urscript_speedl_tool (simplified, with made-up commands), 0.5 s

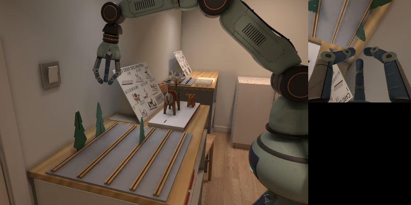R -192 166 864, -19 98 7, -92 -20 33, 21, tips 0 -19 146, 16 9 147, -16 9 147. Base. Camera 422, 0 29 96, 100 0 0

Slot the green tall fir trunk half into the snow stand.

speedl(in_tool([0.210, 0.039, 0.086, -0.05, 0.01, -0.03]), a=5)
rq_move(217)
set_thumb([0.000, 0.000, 0.000])
set_index([0.000, 0.000, 0.000])
set_middle([0.000, 0.000, 0.000])
set_base([0.000, 0.000, 0.000])
